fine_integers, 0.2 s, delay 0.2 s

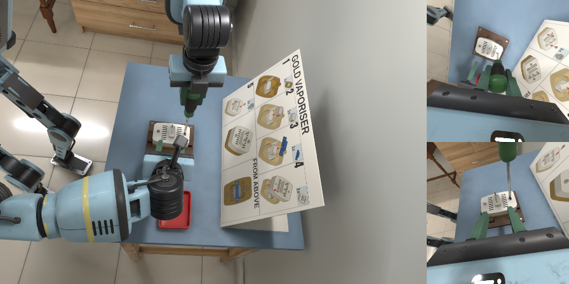R 569 47 94, -30 76 -58, 93 36 0, 42. L 580 121 218, -1 -1 -100, 86 51 -1, 29. Camera 689 -266 758, -3 49 -87, 91 38 18
56938,4692,9395,-12803,-18726,-6606,4173,57971,12132,21805,-15489,-27317,125,2882

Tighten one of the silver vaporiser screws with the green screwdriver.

56989,4714,9327,-12800,-18718,-6594,4173,58292,12072,21099,-26366,-17182,152,38
